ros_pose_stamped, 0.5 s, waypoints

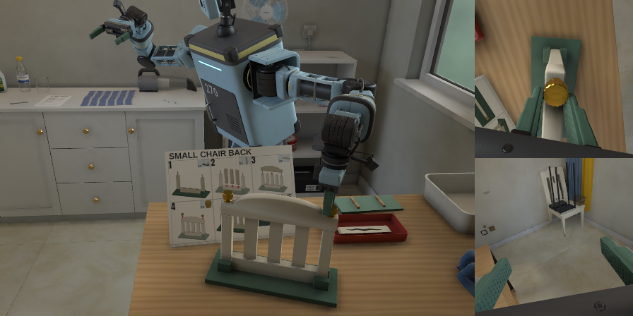R 451 -264 538, 81 51 -29, 55 -83 9, 110. L 232 747 263, 0 -1 -100, 83 55 -1, 26. Base. Camera 913 1336 812, -51 -75 -43, -83 55 3
right_pose: {position: {x: 0.4509, y: -0.2639, z: 0.5383}, orientation: {x: -0.760, y: -0.257, z: -0.581, w: 0.138}}
right_gripper: {position: 0.1100}
left_pose: {position: {x: 0.2320, y: 0.7472, z: 0.2627}, orientation: {x: 0.472, y: 0.882, z: -0.005, w: 0.000}}
left_gripper: {position: 0.0261}
base: {forward: 0.0000, left: 0.0000, turn_left: 0.000}

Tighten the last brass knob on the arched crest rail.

right_pose: {position: {x: 0.4507, y: -0.2612, z: 0.5394}, orientation: {x: -0.760, y: -0.258, z: -0.581, w: 0.137}}
left_pose: {position: {x: 0.2314, y: 0.7534, z: 0.2587}, orientation: {x: 0.876, y: 0.482, z: -0.007, w: -0.002}}
left_gripper: {position: 0.0161}
base: {forward: -0.0001, left: 0.0004, turn_left: 0.001}
